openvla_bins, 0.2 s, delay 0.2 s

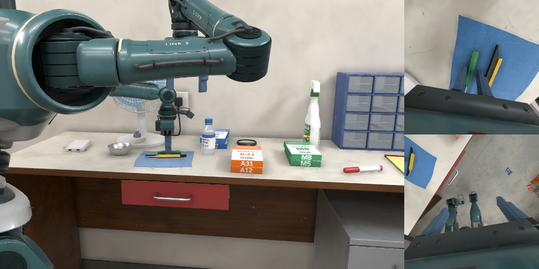R -42 -125 900, 0 98 22, 72 15 -67, 110. L -127 59 1318, 0 98 21, 4 21 -98, 23. Base. Camera 469, 1 -98 -22

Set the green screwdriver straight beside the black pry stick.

128 128 128 128 128 128 255 128 128 128 128 128 128 42 128 128 128
